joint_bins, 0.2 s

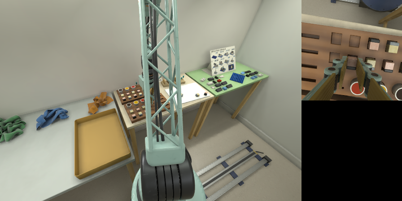R joints 60 34 128 -2 18 -19, 322 -515 76, -1 -1 -100, 63 78 -1, 24. Torso joints 102. Base. Camera 15 134 738, 31 -68 -67, -91 -41 0

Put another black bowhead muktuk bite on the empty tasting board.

128 128 128 128 128 128 35 128 128 128 128
